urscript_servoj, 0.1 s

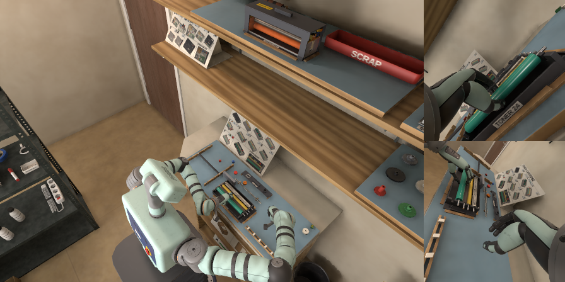R joints 107 83 -115 107 133 -33 -24, 496 -254 151, 0 0 -100, 57 82 0, 22, tips 12 22 105, 18 57 105, 3 57 106. L joints 65 25 -88 116 37 -130 147, 441 -4 52, 50 3 -86, -86 2 -50, 18, tips 13 -24 104, 17 -55 105, 4 -55 106. Torso joints 247. Base. Camera -93 -564 1418, 40 53 -74, 78 -63 -3
servoj([1.8642, 1.4437, -2.0031, 1.8729, 2.3220, -0.5777, -0.4250]) # right
rq_move(184) # right
set_thumb([0.012, 0.022, 0.105]) # right
set_index([0.018, 0.057, 0.105]) # right
set_middle([0.003, 0.057, 0.106]) # right
servoj([1.1263, 0.4317, -1.5284, 2.0199, 0.6496, -2.2723, 2.5586]) # left
rq_move(197) # left
set_thumb([0.013, -0.024, 0.104]) # left
set_index([0.017, -0.055, 0.105]) # left
set_middle([0.004, -0.055, 0.106]) # left
set_torso([0.247])
set_base([0.000, 0.000, 0.0000])

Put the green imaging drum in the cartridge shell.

servoj([1.1211, 0.4290, -1.5276, 2.0219, 0.6487, -2.2787, 2.5597]) # left
rq_move(205) # left
set_base([0.000, 0.000, 0.0001])
